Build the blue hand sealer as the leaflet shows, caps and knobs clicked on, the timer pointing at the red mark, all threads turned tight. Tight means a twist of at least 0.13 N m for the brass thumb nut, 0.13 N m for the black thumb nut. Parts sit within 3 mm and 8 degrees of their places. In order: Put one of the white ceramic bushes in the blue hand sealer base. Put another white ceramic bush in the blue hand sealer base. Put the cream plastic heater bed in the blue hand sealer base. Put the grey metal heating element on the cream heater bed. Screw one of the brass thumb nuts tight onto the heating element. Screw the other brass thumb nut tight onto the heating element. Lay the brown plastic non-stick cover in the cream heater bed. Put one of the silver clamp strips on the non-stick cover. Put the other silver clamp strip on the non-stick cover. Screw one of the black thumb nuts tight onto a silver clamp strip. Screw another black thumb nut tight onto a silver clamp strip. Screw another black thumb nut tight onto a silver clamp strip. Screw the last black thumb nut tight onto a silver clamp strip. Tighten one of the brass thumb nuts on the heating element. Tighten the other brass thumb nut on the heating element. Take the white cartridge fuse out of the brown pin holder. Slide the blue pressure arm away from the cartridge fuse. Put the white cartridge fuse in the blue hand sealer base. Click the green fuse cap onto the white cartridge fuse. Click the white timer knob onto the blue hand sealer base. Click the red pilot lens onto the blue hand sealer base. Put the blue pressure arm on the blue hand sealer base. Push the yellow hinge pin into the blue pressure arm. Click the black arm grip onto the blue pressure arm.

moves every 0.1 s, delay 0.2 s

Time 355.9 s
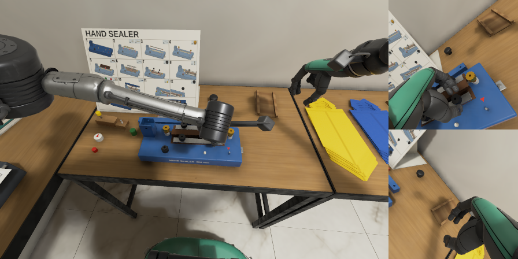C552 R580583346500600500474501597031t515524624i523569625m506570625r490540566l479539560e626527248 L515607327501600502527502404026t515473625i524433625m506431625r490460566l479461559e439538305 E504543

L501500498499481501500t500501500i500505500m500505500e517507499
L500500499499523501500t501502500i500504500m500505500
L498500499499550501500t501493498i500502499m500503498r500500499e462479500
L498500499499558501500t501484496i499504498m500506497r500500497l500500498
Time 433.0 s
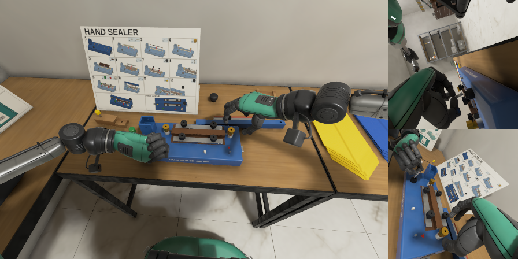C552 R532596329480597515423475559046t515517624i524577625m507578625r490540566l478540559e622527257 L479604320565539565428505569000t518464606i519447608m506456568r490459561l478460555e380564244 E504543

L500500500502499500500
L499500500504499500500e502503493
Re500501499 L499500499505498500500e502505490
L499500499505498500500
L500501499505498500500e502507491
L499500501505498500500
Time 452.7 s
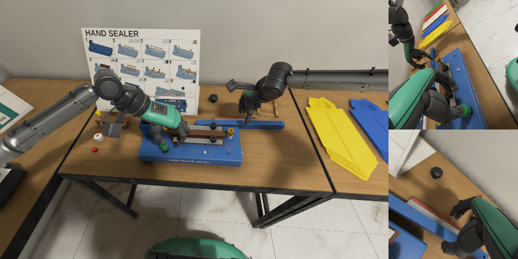C552 R547614355500599486503514599055t515512624i524582625m507582625r490540566l478540559e603531281 L482602321499600501401499489032t515477624i524430625m507430625r490460566l478461560e395571270 E504543

L499514500t499499501
L499514500
hold
hold
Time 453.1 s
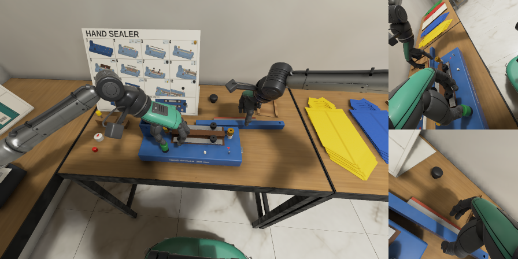C552 R547614355500599486503514599055t515512624i524582625m507582625r490540566l478540559e603531282 L482603322498600502401498489031t515476624i524430625m507430625r490460566l478461560e395571270 E504543

L500510500
L500507500t499500501
L500503500
L499499500t499503501i500497500m500497500
L499493500t499505500i500496500m500496500
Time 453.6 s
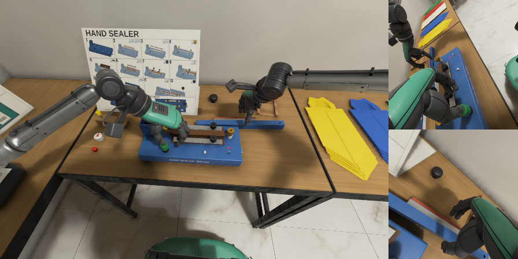C552 R547614355500599486503514599055t515512624i524582625m507582625r490540566l478540559e603531281 L482603321497600501401498489031t515476625i524430625m507430625r490460566l478461560e395571270 E504543

L498485500t499506500
L490474502t500502499
L479468505
L464475509
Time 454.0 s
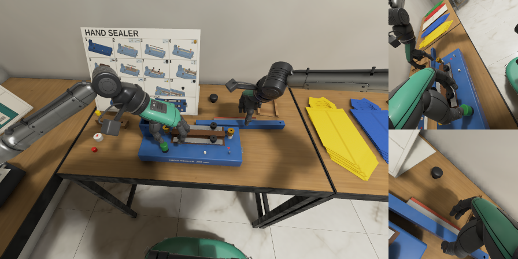C552 R547614354500599486503514599055t515512624i524582625m507582625r490540566l478540559e603531281 L482598321499600501401499489040t514481625i524426625m507426625r490460566l478461560e394569270 E504543

L453488513
L447498514
L447502514500501500500e481481481
L447505514
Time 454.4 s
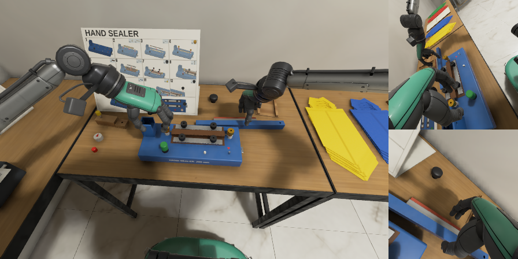C552 R547614354500599486503514599055t515512624i524582625m507582625r490540566l478540559e603531281 L466590325499600501401499489039t515480624i524426625m507426625r490460566l478461560e387562264 E504543

L447507514
L447510514
L448511514
L449513513
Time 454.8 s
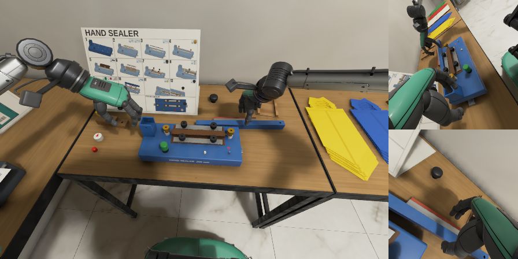C552 R547614354500599486503514599055t515512624i524582625m507582625r490540566l478540559e603531281 L441593331499600501400500490039t515480624i524426625m507426625r490460566l478461560e381555257 E504543

L449516513500501500500
L451521513
L457526511
L471535507
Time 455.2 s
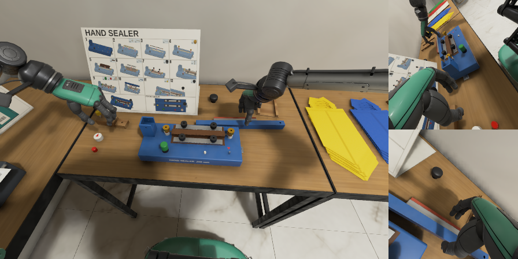C552 R547614354500599486503514599055t515512624i524582625m507582625r490540566l478540559e603531281 L422598336500600501400500491039t515480624i524426625m507426625r490460566l478461560e380555256 E504543

L486540504
L496534501
L500521500
L500510500
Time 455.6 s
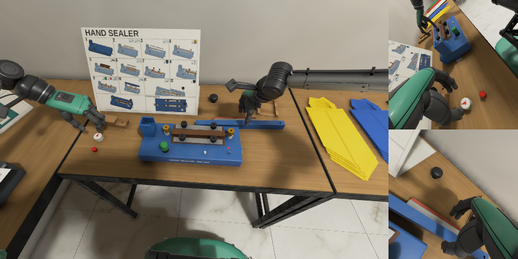C552 R547614354500599486503514599055t515512624i524582625m507582625r490540566l478540559e603531281 L411613338500600500400500491039t515480624i524426625m507426625r490460566l478461560e383560257 E504543

L500503500
hold
hold
L500502500
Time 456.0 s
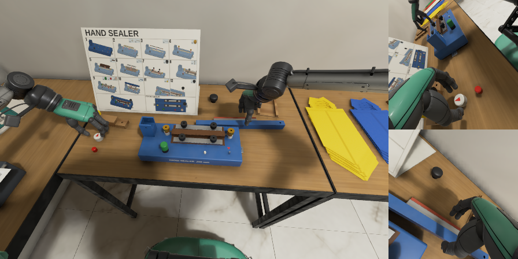C552 R547614354500599486503514599055t515512624i524582625m507582625r490540566l478540559e603531281 L411617338499600501400500491039t515480624i524426625m507426625r490460566l478461560e383561257 E504543

L499505500500500501500
L499507500
L500508500t500497500i500503500m500503500
L501508500t500495500i500505500m500505500e500499500
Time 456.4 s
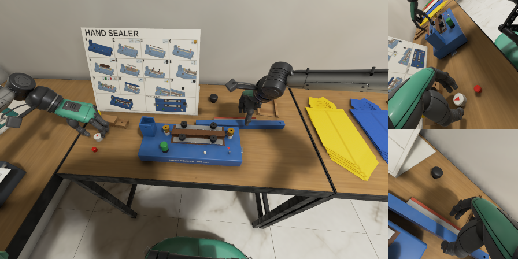C552 R547614354500599486503514599055t515512624i524582625m507582625r490540566l478540559e603531281 L411618338499600501400499491039t515480624i524426625m507426625r490460566l478461560e383562257 E504543

L500506500i500505500m500505500e500498500
Lt500496500i500505500m500505500
Lt500496500i500505500m500505500
Lt500496500i500505500m500505500
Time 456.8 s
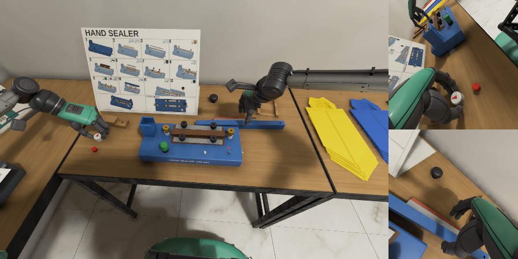C552 R547614355500599486503514599055t515512624i524582625m507582625r490540566l478540559e603531281 L411621339499600501400499491029t515475624i524432625m507432625r490460566l478461560e384562258 E504543

Lt500496500i500505500m500505500
Lt501500500i500501500m500501500
Lt501493499i499503499m500502499r500500499l500500499
L500499500t501486496i499505498m499505497r500500497l501500497
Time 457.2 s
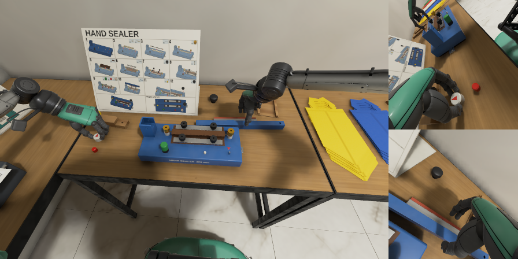C552 R547614355500599486503514599055t515512624i524582625m507582625r490540566l478540559e603531281 L411621339499600501400499491024t515474625i524436626m507436626r490460566l478461560e384562258 E504543

L500497500t501482495i499508498m499507497
L501493500r500500497l501499497
L501490499t501484495i499510497m500508497r500500497l501500498
L500489499l500500498
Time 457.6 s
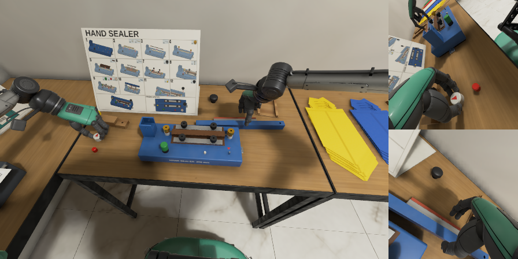C552 R547614354500599486503514599055t515512624i524582625m507582625r490540566l478540559e603531281 L411620339499600501400499491021t515471624i524436626m506436625r490460563l479461557e383561258 E504543

L500490499r500500497l500500498
hold
L500497500r500499497l500499498
hold
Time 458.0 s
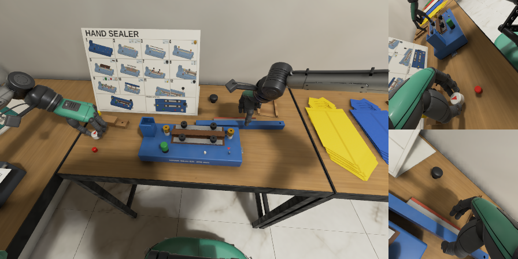C552 R547614355500599486503514599055t515512624i524582625m507582625r490540566l478540559e603531281 L411616338499600501400499491020t514472624i524436625m506436625r490460560l479460554e383560257 E504543

hold
L500493500r499499498l500499498
L502484499
L507471497
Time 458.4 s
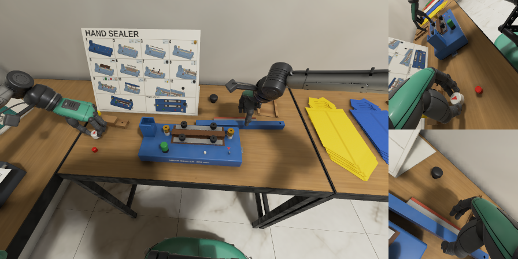C552 R547614354500599486503514599055t515512624i524582625m507582625r490540566l478540559e603531281 L411615338499600501400499491020t514472624i524436625m506436625r490459557l478459552e383560257 E504543

L515462493
L527464487t502483495r500499499
L538472482500499499500
L547485479
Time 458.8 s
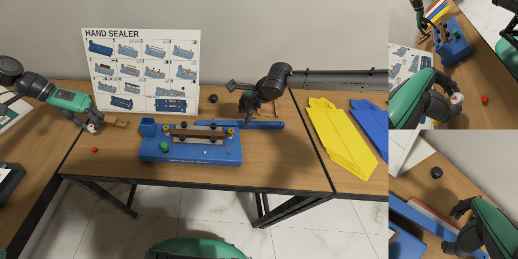C552 R547614355500599486503514599055t515512624i524582625m507582625r490540566l478540559e603531281 L417602336498600501400498491020t514472624i524436625m506436625r490458556l478459551e380555255 E504543

L550494478499499499500
L551499477499499499500
L551500477500499499500
L551500477500499499500
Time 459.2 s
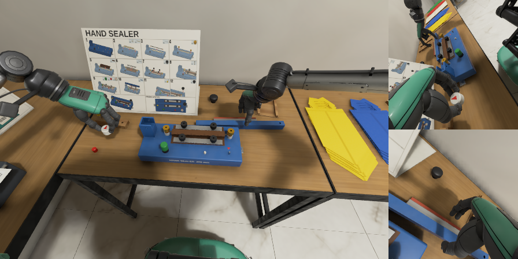C552 R547614355500599486503514599055t515512624i524582625m507582625r490540566l478540559e603531281 L437598327499600501401499490020t514472624i524436625m506436625r490457556l478459551e378553253 E504543

L551500477500499499500
L551500477500499499500e507511509
L550499477500499499500e509514512
L550499477500499499500
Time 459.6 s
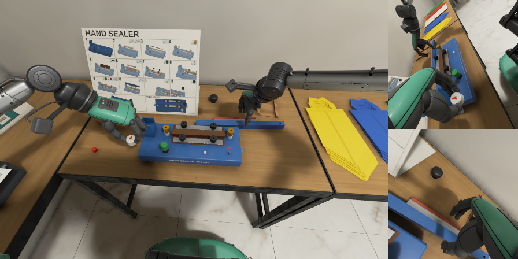C552 R547614355500599486503514599055t515512624i524582625m507582625r490540566l478540559e603531281 L461598317500600501401500488020t514472624i524436625m506436625r490457556l478459551e381557255 E504543

L551500478500499499500
L552499481500499499500
L553500485
L554500491500499499500
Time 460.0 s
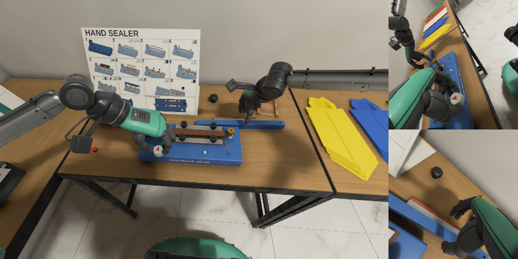C552 R547614354500599486503514599055t515512624i524582625m507582625r490540566l478540559e603531281 L480598309500600501401500487020t514472624i524436625m506436625r490457556l478459551e388566262 E504543

L555500497
L554499504500499500500
L554499510500499500500t503483495i498510497r500499500
L553499516500499499500
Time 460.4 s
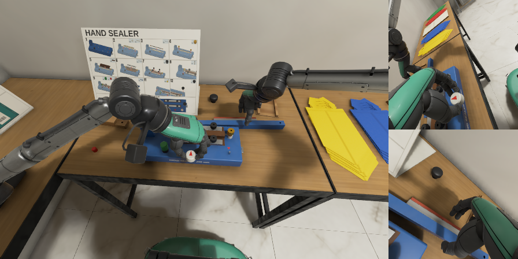C552 R547614354500599486503514599055t515512624i524582625m507582625r490540566l478540559e603531281 L503598308501600500401501485020t514472624i524436625m506436625r490457556l478459551e405577275 E504543

L550501519
L540509517501499499500
L528518512
L514519507
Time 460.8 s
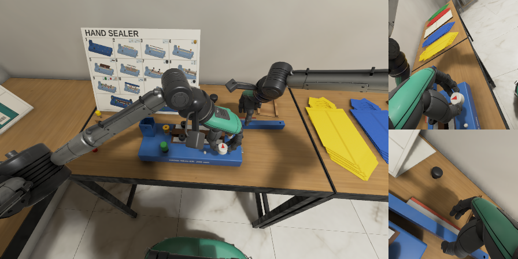C552 R547614354500599486503514599055t515512624i524582625m507582625r490540566l478540559e603531281 L523599315501600500401501484020t515472624i524436625m506436625r490457556l478458551e424579285 E504543

L504515503
L499509500
hold
hold
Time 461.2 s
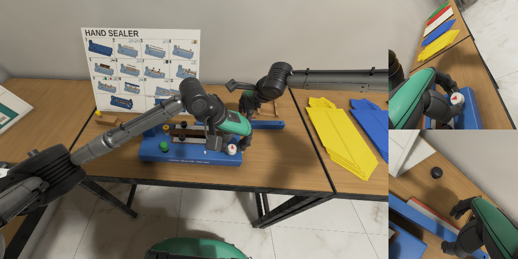C552 R547614354500599486503514599055t515512624i524582625m507582625r490540566l478540559e603531281 L527606316501600500401501484020t515472624i524436625m506436625r490457556l478458551e428581285 E504543

hold
L498499501499501500500
L497500502499502500500
L498502502
L499504500500501500500
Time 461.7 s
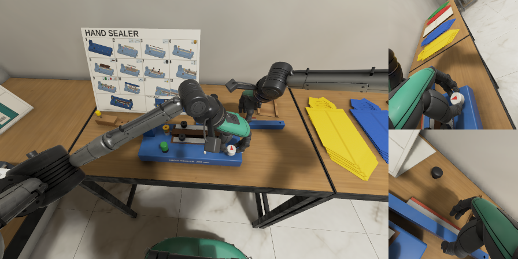C552 R547614354500599486503514599055t515512624i524582625m507582625r490540566l478540559e603531281 L526606317501600500401501485020t515472624i524436625m506436625r490457556l478458551e427581285 E504543

L500505499
L500504500
L500503500
hold
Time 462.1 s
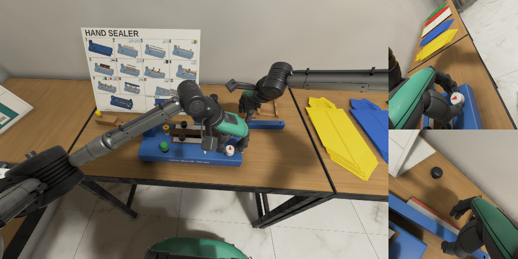C552 R547614354500599486503514599055t515512624i524582625m507582625r490540566l478540559e603531281 L526608317501600500401501486020t515472624i524436625m506436625r490457556l478458551e427582284 E504543

hold
hold
L500501500
L500503500
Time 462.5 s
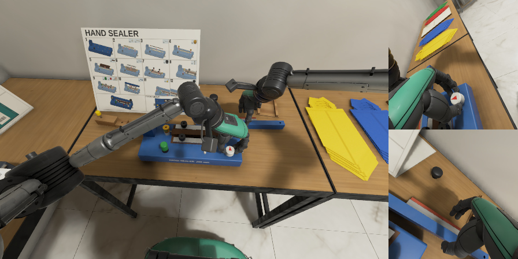C552 R547614354500599486503514599055t515512624i524582625m507582625r490540566l478540559e603531281 L526608317501600500401501486020t515472624i524436625m506436625r490457556l478458551e427582284 E504543

L500504500
L499503500t501487497i498508498m500505499
Lt500496499i499503499m500502499
Lt500501500i500499500m500499500
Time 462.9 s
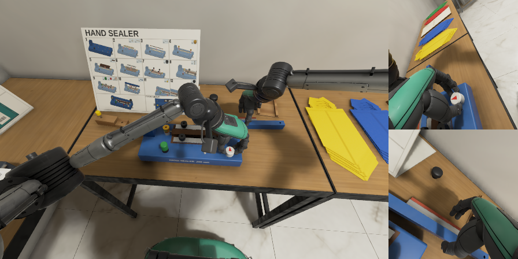C552 R547614354500599486503514599055t515512624i524582625m507582625r490540566l478540559e603531281 L526609317501600500401501486020t515472624i524436625m506436625r490457556l478458551e427582284 E504543

Lt500501500
Lt500502500i500499500m500498500
L500500500t500502500i500498500m500498500
Lt500506500i500493500m500494500r500501501l500501501
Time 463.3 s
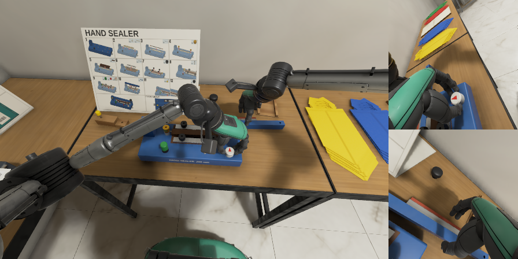C552 R547614354500599486503514599055t515512624i524582625m507582625r490540566l478540559e603531281 L526610317501600500401501486024t515473624i524434626m506435625r490457556l478458551e427582284 E504543

L500495500t500505500i500492499m500494500r500501502
L501489500i500495500r500502506l501502505
L508487500i500499500r500501504l501501504
L515490500501500501500m500499500r500501506
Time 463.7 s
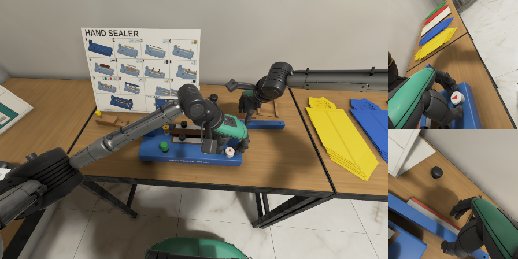C552 R547614354500599486503514599055t515512624i524582625m507582625r490540566l478540559e603531281 L526608317501600500401501486036t515478624i524427625m506428625r490458557l478460552e427582284 E504543

L517494501r500501505l500500502
L515498501501500502500
L509499500501500501500l500500502
Lr500500501
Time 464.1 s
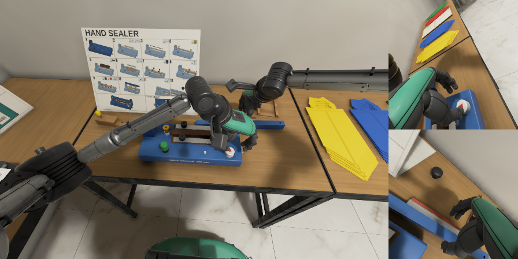C552 R547614354500599486503514599055t515512624i524582625m507582625r490540566l478540559e603531281 L532605318500600501401500486037t515479624i524427625m506427625r490460565l478461557e433580287 E504543

Ll500500502
hold
L500501500l501500501
L500503500l501500501
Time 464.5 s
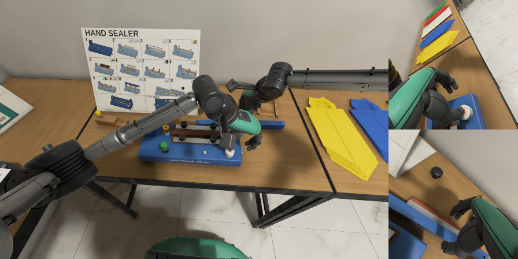C552 R547614354500599486503514599055t515512624i524582625m507582625r490540566l478540559e603531281 L533605318499600501401500486037t515479624i524427625m506427625r490460566l478461559e434580288 E504543

L500506500
L500507500
L500507500
L499509500
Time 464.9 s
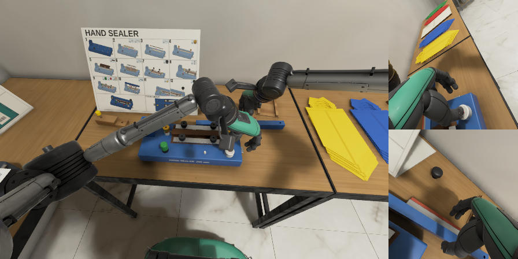C552 R547614354500599486503514599055t515512624i524582625m507582625r490540566l478540559e603531281 L533607318500600501401500486037t515479624i524427625m506427625r490460566l479461560e434581287 E504543

L499512500
L499514501
L499515501
Lt500499501
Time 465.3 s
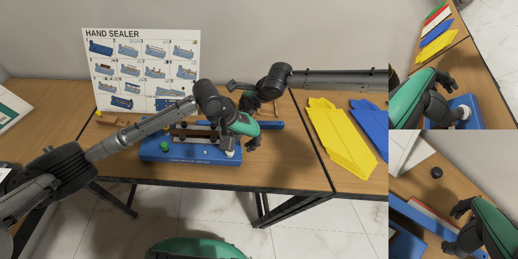C552 R547614355500599486503514599055t515512624i524582625m507582625r490540566l478540559e603531281 L533607318499600502401499486037t515479623i524427625m506427625r490460566l479461560e434581288 E504543

hold
Lt500499502
hold
hold
hold
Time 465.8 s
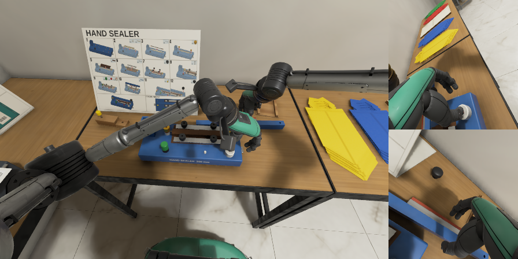C552 R547614355500599486503514599055t515512624i524582625m507582625r490540566l478540559e603531282 L533607318498600502401499486037t515479625i524427625m506427625r490460566l479461560e435581288 E504543

L499512501
L499508501
L499504501
L498500501t500496500i500503500m500503500
L494497500t500496499i499502500m500502500
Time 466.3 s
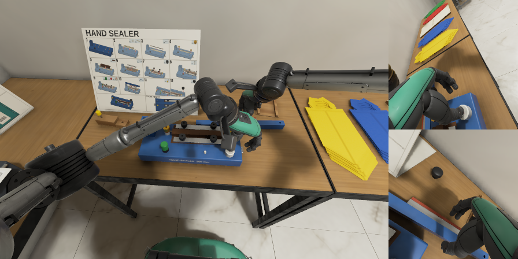C552 R547614354500599486503514599055t515512624i524582625m507582625r490540566l478540559e603531281 L533607318498600501401498486037t515479625i524427625m506427625r490460566l479461560e434580288 E504543

L489495499t500490498i499505499m500504499r500500499l500500499
L475493497500500498500t501485496i499507498m500507498r500500497l500500497
L460494496500500498500t501483495i499508498m500508497
L450494495500500497500t499504501i500498501m500499501r500500501l500500501
